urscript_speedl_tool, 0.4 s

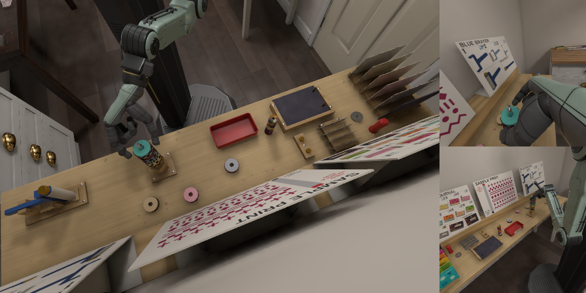R -239 545 214, 31 72 -62, -89 0 -45, 40, tips 20 15 148, 19 96 150, 8 53 79, -13 50 70. Base. Camera 740, -4 93 36, 100 4 0

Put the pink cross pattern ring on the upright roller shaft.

speedl(in_tool([0.014, -0.002, -0.021, -0.03, 0.00, 0.03]), a=5)
rq_move(160)
set_thumb([0.000, 0.005, 0.000])
set_index([0.000, 0.000, 0.000])
set_middle([0.000, 0.000, 0.013])
set_ring([0.000, -0.002, 0.014])
set_base([0.000, 0.000, 0.000])
